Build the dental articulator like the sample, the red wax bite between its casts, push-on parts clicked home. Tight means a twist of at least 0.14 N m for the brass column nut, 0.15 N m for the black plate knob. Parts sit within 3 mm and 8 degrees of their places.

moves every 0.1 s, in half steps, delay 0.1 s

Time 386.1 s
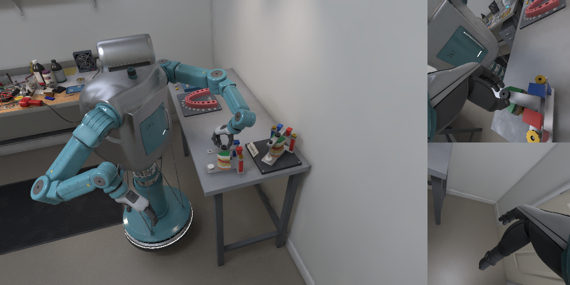C541 R422711395492600504592509462096t515488623i521606624m504606625e337688408 L501701482500600500590500457032t516477625i524429626m507430625e496646532

L501494503500424500500e527498565
L501496503500402500500i500500499
L499500502500390500500e530498608
L500500500500388500500
L500500500497388501500e514482612
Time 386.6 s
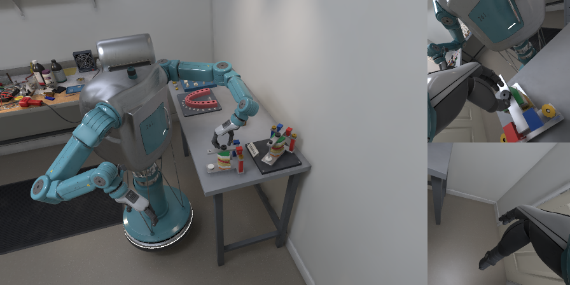C541 R422711395492600504592509462096t515488623i521606624m504606625e337688408 L501700482501600501591499540034t516478625i524429625m507429625e503645554

L499500502497388501500
L499498502497394501500
L498498499498402499500e489434558
L498500499498414499500
Re500500500 L498500499499430502500e481418505
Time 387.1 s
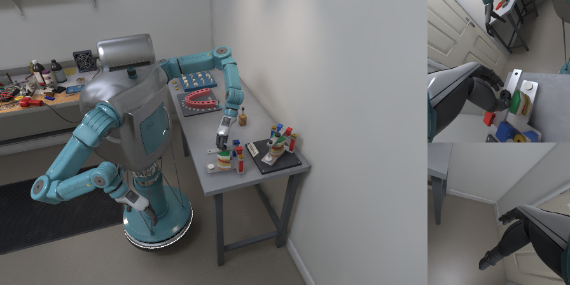C541 R422711395492600504592509462096t515488623i521606624m504606625e337688408 L501700482501600501523499597034t516478625i524429625m507429625e502631573

L500500500499442502500
L500500500500446500500e479430478
L497500501499446502500e489466491
L496500500499442502500e504512502
L500500500500438500500e515544506
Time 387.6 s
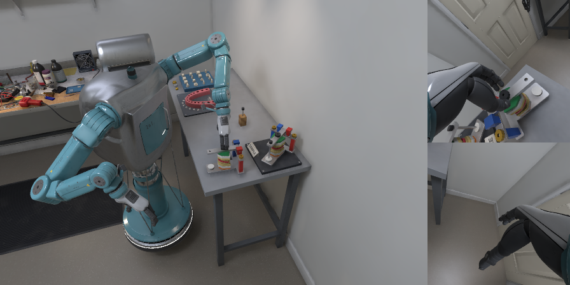C541 R422711395492600504592509462096t515488623i521606624m504606625e337688408 L500701483500600501473499596034t516478625i524429625m507429625e499620571

L503498497498434499500e516544498
L502498496498418499500
L499498497500400500500
L501500498500390500500e497496410
L501500498500388500500
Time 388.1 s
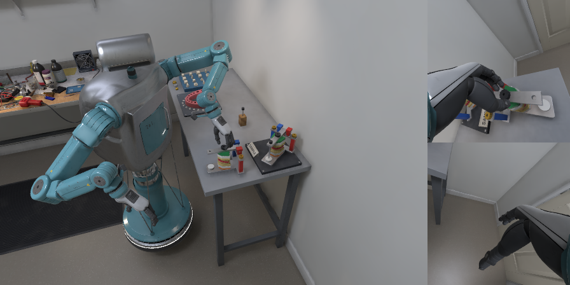C541 R422711395492600503592509462096t515488623i521606624m504606625e337688408 L501700482499600500412499548034t516478625i524429625m507429625e501626560

L499500497501386498500
L498502499503388499500e481512401
L498504499502402501500e476506414
L498508499502422501500
L499512502500450500500
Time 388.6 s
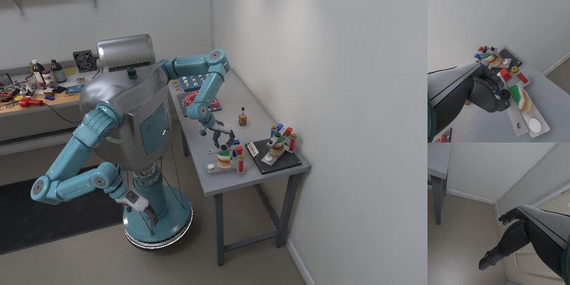C541 R422711395492600503592509462096t515488623i521606624m504606625e337688408 L501701482500600500408500460034t516478625i524429625m507429625e496628537

L499516502500478500500e493506480
L500512500e496500490
hold
L500500500500500500500
hold
Lt500497500m500502500
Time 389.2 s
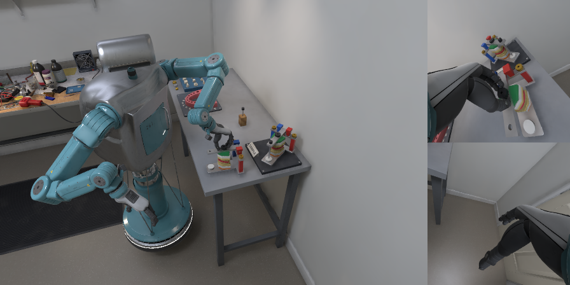C541 R422711395492600504592509462096t515488623i521606624m504606625e337688408 L500703482500600500413500451034t516478625i524429625m507429625e496629535

L502500501t500494500i500504501m500505500
L504500500i500504500m500505500
Lt499495500i500505500m500505500
Lt500497499i499502499m500501499
L500500500500516500500t501488497i499506499m500505498
